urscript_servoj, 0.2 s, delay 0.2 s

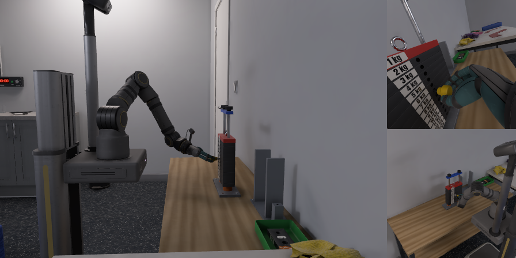R joints -74 49 -35 124 102 -45 55, 474 94 140, 89 1 -46, 2 -100 1, 19, tips 12 22 104, 20 54 105, 5 54 106. Torso joints 528. Base. Camera 332 -1203 438, 5 99 -13, 100 -5 0
servoj([-1.2933, 0.8483, -0.6050, 2.1673, 1.7744, -0.7802, 0.9603])
rq_move(195)
set_thumb([0.012, 0.022, 0.104])
set_index([0.020, 0.054, 0.105])
set_middle([0.005, 0.054, 0.106])
set_torso([0.528])
set_base([0.000, 0.000, 0.0000])

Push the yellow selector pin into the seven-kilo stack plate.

servoj([-1.2632, 0.8663, -0.6085, 2.1273, 1.7686, -0.7683, 0.9402])
rq_move(243)
set_thumb([0.013, 0.035, 0.101])
set_index([0.019, 0.047, 0.103])
set_middle([0.005, 0.047, 0.103])
set_base([0.000, 0.000, -0.0001])
